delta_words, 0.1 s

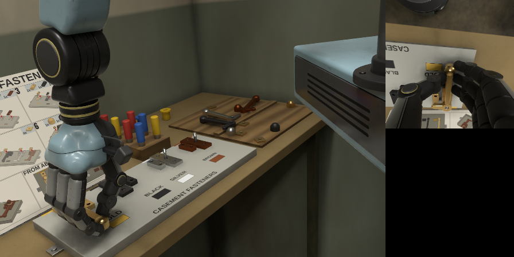R -211 347 551, -9 100 1, -63 -5 -78, 10, tips 0 -18 175, 30 16 178, 0 15 178, -30 14 177. Base. Camera 401, -4 35 93, 99 11 0

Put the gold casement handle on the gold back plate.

R right 1 down 5 near 1 tipaway 0 close 10t500520491i500488495m500485493r500488495 B500500500
